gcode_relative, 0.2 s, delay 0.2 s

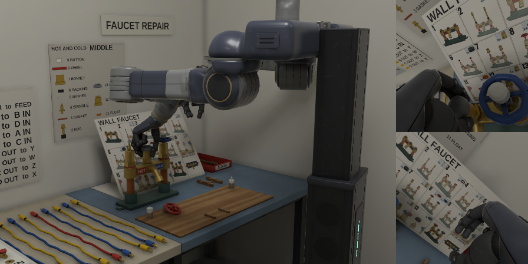R 490 -304 1092, 0 0 -100, 99 -13 0, 28, tips 15 25 124, 23 68 125, 6 68 125, -10 40 66, -21 39 59. L 542 -81 988, 0 -1 -100, -99 -17 0, 21, tips 15 -29 124, 24 -65 125, 6 -65 125, -9 -41 57, -21 -39 53. Base. Camera -394 1158 1380, 50 -84 -20, -86 -51 0

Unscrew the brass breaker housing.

T2 G91 G1 X-1.2 Y0.4 Z0.3 A0.4 B0.1 C10.1 S6.3
T2 M100 (little) -0.4 -0.9 -0.7
